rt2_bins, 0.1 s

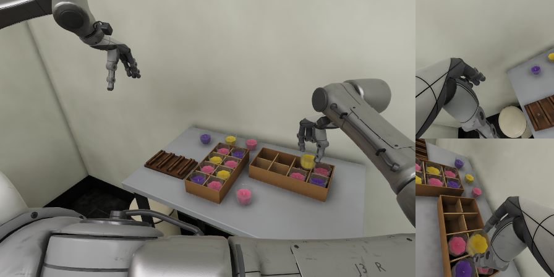R 653 -432 920, -1 1 -100, 81 59 -1, 29, tips 13 18 134, 16 78 135, 7 48 68, -11 46 60. L 631 133 1114, 0 0 -100, -100 0 0, 104, tips 9 10 133, 25 -112 135, 6 -113 135, -11 -113 131. Base. Camera 13 -375 1339, 80 31 -52, 33 -94 -6

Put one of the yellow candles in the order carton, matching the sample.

0 136 130 125 128 128 128 222 128 128 128 128 128 128 128 128 128 128 128 128 128 128 128 128 128 128 0 128 128 128 128 128 128 128 128 128 128 128 128 128 128 128
